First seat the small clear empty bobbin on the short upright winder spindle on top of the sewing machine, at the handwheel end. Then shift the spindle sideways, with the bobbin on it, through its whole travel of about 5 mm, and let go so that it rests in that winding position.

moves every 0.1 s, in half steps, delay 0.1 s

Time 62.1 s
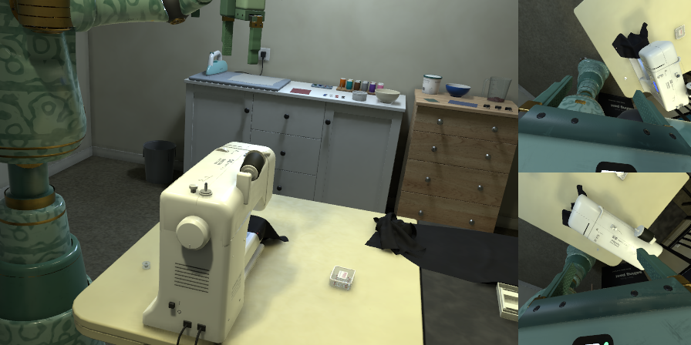C520 R492537527499600500549500413110e448513575 L454520601500600500550499413110e397474644

hold
E508501
E530503
E561505
E595508
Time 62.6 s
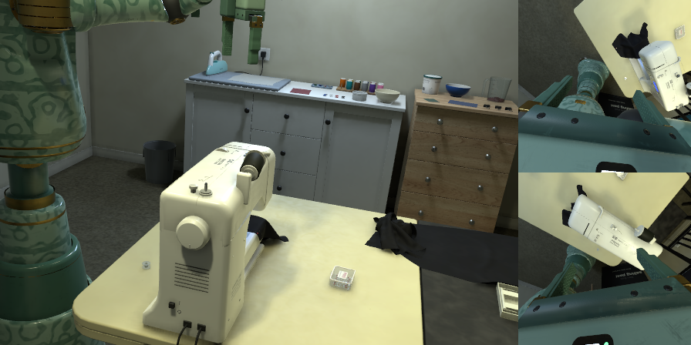C520 R492537527499600500549500413110e448513575 L454520601500600500550499413110e397474644

E624510
E645512
E654513
E651513
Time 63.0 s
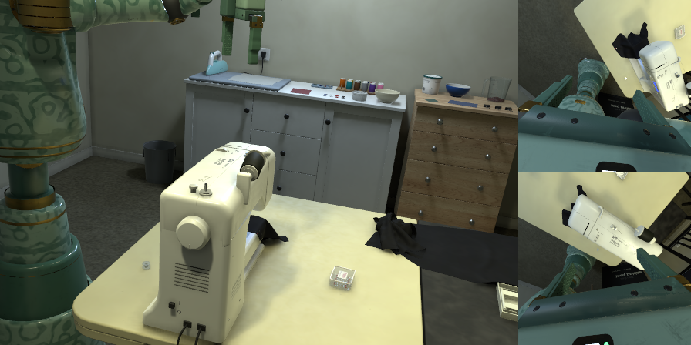C520 R492537527499600500549500413110e448513575 L454520601500600500550499413110e397474644

E636512
E611510
E577507
hold
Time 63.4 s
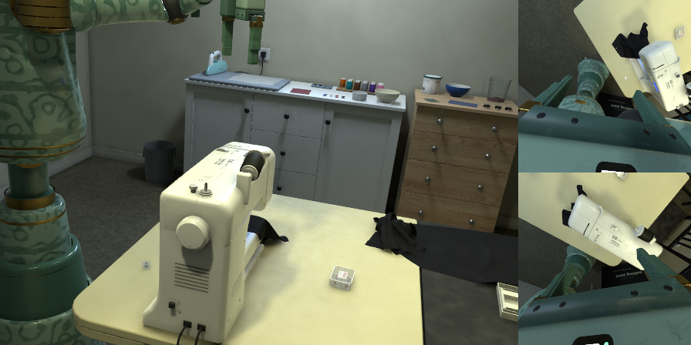C520 R492537527499600500549500413110e448513575 L454520601500600500550499413110e397474644

hold
L498500500
hold
R498498499
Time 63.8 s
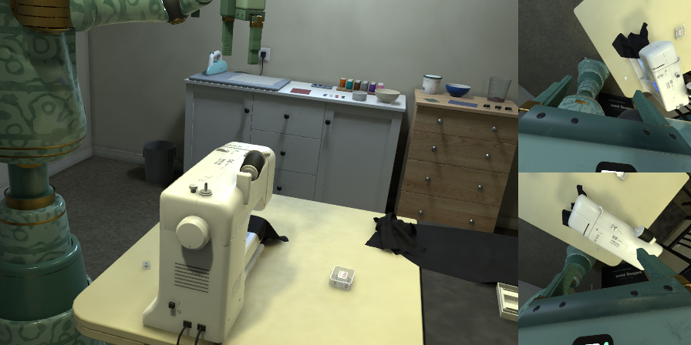C520 R492537527499600500549500413110e448513575 L454521601500600500550499413110e397474645

R498498499 L500498500
hold
R504504501499500496500
R515516504498502491500
R530530510498506483500
R543540516497508474500
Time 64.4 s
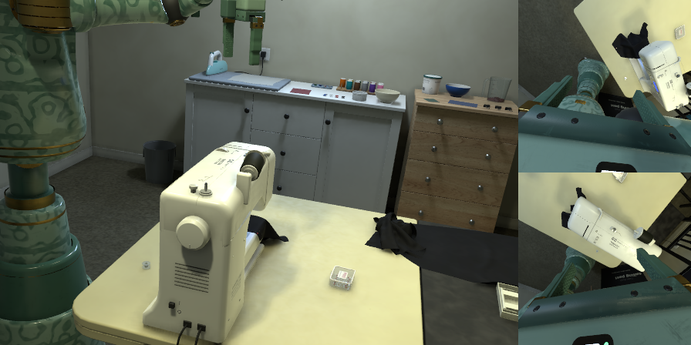C520 R494540528503600499548497412110e448517575 L454520601500600500550499413110e397474644

R549548519494508467500
R550552524493510465500e476598504
R544552528493510463500e470618494
R536550535494510461500e460628485
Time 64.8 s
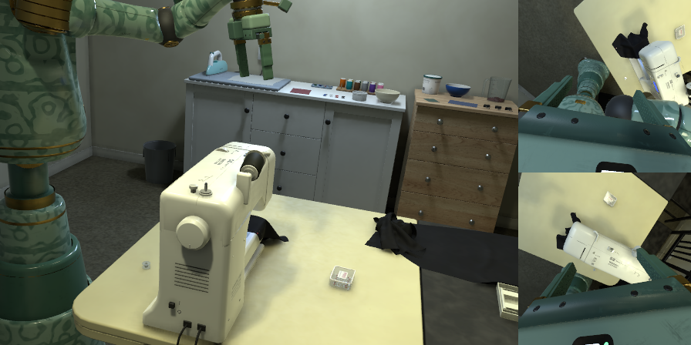C520 R505551533529595493538482410110e443537576 L454520601500600500550499413110e397474644

R520544543496510462500e446632477
R500540554498510462500e432630469
R489530551500506469500e439606463
R490516528e474568458
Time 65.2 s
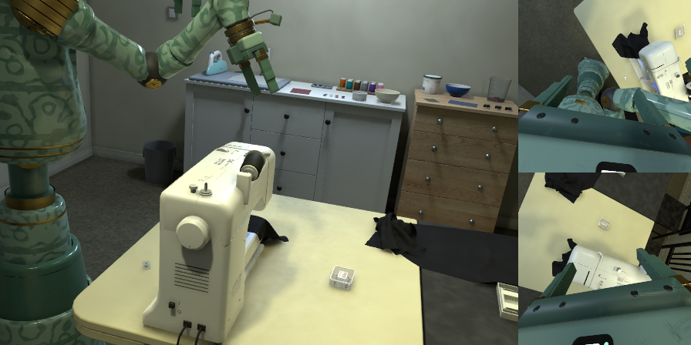C520 R507560543552585488526471408110e431562571 L454520601500600500550500413110e397474644

Re506540454
R501502498502500501500e519528453
Re519526453
R491502510501500496500e505528460
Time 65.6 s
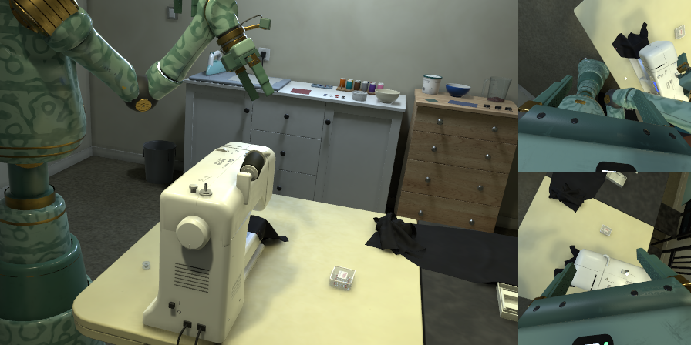C520 R506561544553584488525471408110e433570561 L454520601500600500550500413110e397474644

R466510541504504486500e464544472
R442520569506506477500e429562471
R425522579507508473500e418566457
R418522573507508473500e426560445
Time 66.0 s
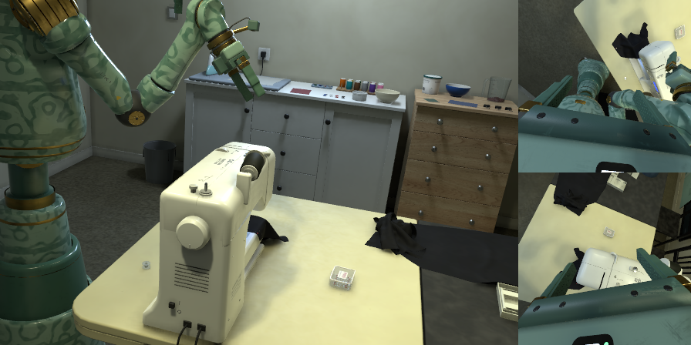C520 R498563554562578488519471406110e421581553 L454520601500600500550500413110e397474644

R416524567507506475500e432552436
R414532558508506479500e442542437
R409544548509506490500e445532444
R409558532508506500500e445524450
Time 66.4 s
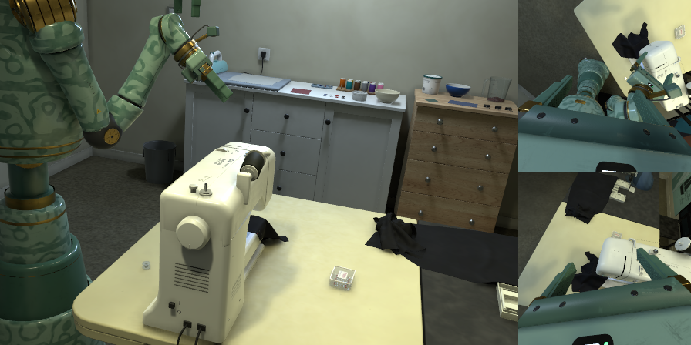C520 R478570568574567488508474404110e408590541 L454520601500600500550500413110e397474644

R415572508509506506500e439522442
R425582486508506508500e433520424
R436588466508504508500e438514405
R446590455508502508460e447508389
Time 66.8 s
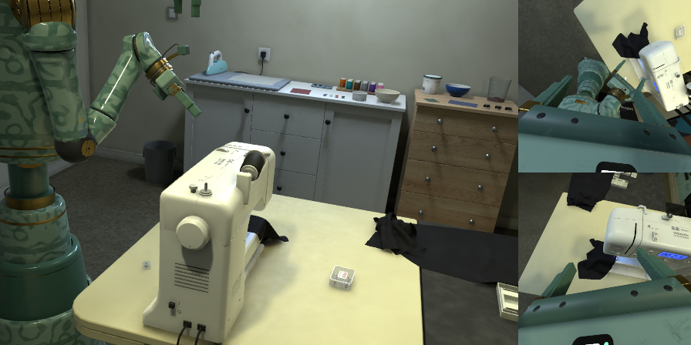C520 R464584568571570489505479402110e395594525 L454520601500600500550499413110e397474644

R454592446508500510460e458498379
R459592444508496515460e470484374
R462592440508494515468e479472368
R465590437508494515500e489460369
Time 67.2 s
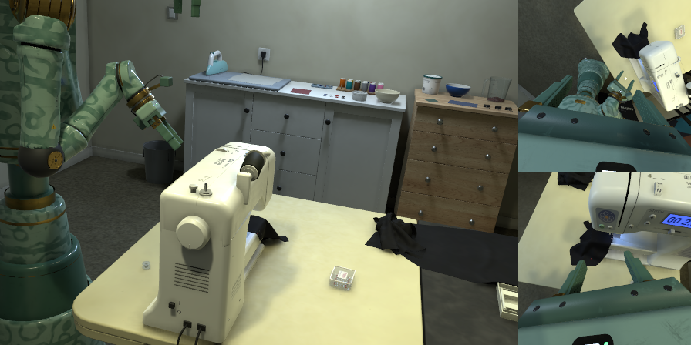C520 R453606555564577495508487401045e388592498 L454520601500600500550499413110e397474644

R468588435508494515500e499448373
R470588434507494514500e507438382
R471588432507496512500e514434394
R472586433507496512500e518434410
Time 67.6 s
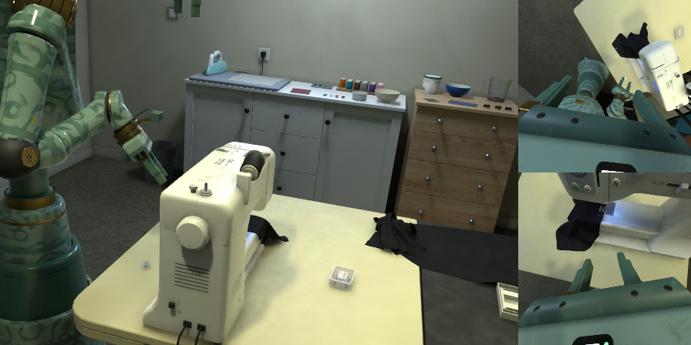C520 R447625542557582502513493401045e389579473 L454520601500600500550499413110e397474644

R477576440507496512500e519442430
R479566449506496510500e518452449
R482552458504496507500
R485538469503496505500
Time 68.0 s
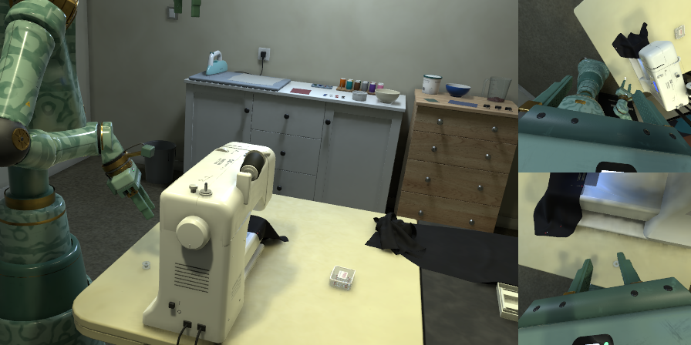C520 R442639531551586507516498401045e393569462 L454520601500600500550499413110e397474644

R491526479503498505500
R495516486
R498506493
R499502498
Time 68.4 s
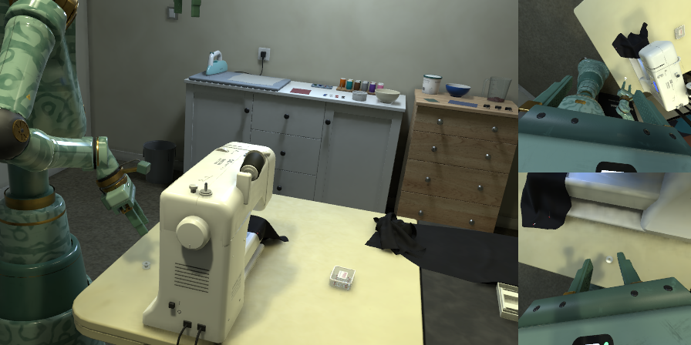C520 R441643527549587509517500401045e394567459 L454520601500600500550499413110e397474644

hold
hold
R501514502
R502530501
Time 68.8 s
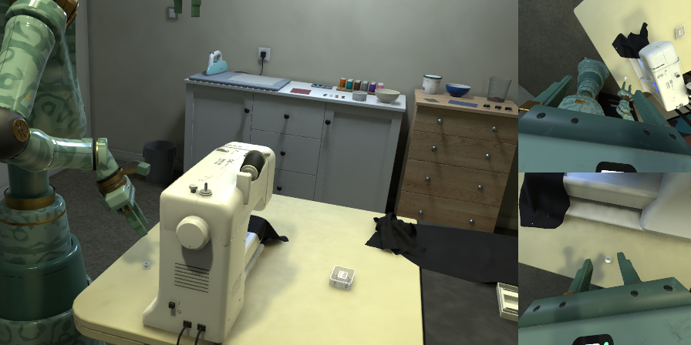C520 R441645528549587509517500401045e393567460 L454520601500600500550500413110e397474644

R504548501
R504558501
R504562501e504524524
R504554499e507520520
